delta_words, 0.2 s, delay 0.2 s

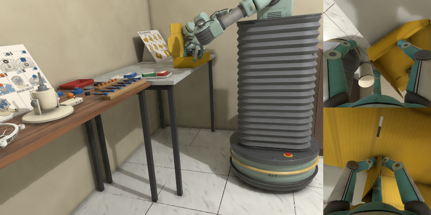R 204 253 1920, 3 100 3, -69 4 -72, 0, tips 0 -10 145, 6 3 144, -4 3 144. L 189 198 1680, -26 95 14, -85 -30 44, 104, tips 0 60 147, 52 -30 147, -52 -29 146. Base. Camera 1029, -3 30 95, 100 10 0

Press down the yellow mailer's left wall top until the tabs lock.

R right 4 down 18 near 5 tipnear 1 tipright 1 open 38t500528481i468482469m531482469 L left 34 up 49 away 13 tipnear 3 tipright 6 close 15t500490500i492505500m505502500 B500500500
